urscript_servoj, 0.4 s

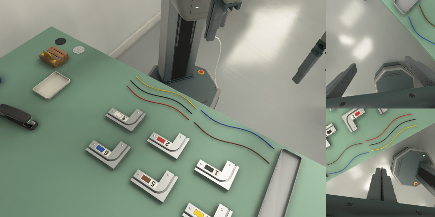R joints 130 44 -98 114 -56 96 -20, 474 -208 292, 1 0 -100, -100 0 -1, 2. L joints 107 23 -91 83 -75 98 -119, 653 105 204, 0 0 -100, 0 -100 0, 128. Torso joints 571. Camera 970 -565 729, -53 24 -81, 34 94 5
servoj([2.2719, 0.7596, -1.7184, 1.9875, -0.9854, 1.6776, -0.3533]) # right
rq_move(250) # right
servoj([1.8761, 0.4067, -1.5798, 1.4460, -1.3059, 1.7151, -2.0840]) # left
rq_move(0) # left
set_torso([0.571])

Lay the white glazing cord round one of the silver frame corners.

servoj([2.2706, 0.9135, -1.6340, 2.2347, -0.9316, 1.6953, -0.5862]) # right
rq_move(255) # right
servoj([1.8761, 0.4052, -1.5802, 1.4437, -1.3065, 1.7155, -2.0849]) # left
